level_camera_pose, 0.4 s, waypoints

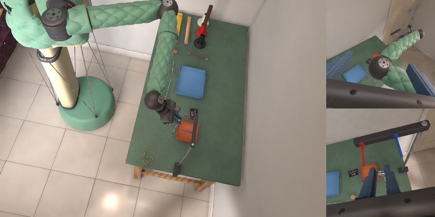R 219 1209 532, 66 74 -11, -17 0 -98, 17. L 110 772 1139, 43 56 -71, -86 3 -51, 110. Camera 1682, 10 89 44, 99 -12 0
R555802383566574489483500402017 L527693535543556429414503449110

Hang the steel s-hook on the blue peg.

R554803373566574488483500402015 L527693534544556429414503449110
